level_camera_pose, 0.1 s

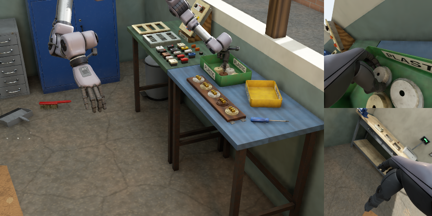R -252 734 1308, 0 100 0, 59 0 -81, 96, tips 15 -12 123, 26 105 124, 5 106 125, -16 106 122, -40 102 103. L 384 1033 2288, 0 100 0, -20 0 -98, 46, tips 14 -15 124, 23 -76 126, 5 -76 125, -12 -43 56, -28 -40 51. Base. Camera 1820, 0 50 86, 100 0 0
R437683577500600500559500419096t500500500i500500500m500500500r500500500l500500500 L596758822500600500480500402046t500500500i500500500m500500500r500500500l500500500 B500500500

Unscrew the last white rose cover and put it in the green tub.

L596759822500600500481500402046i500499500m500499500
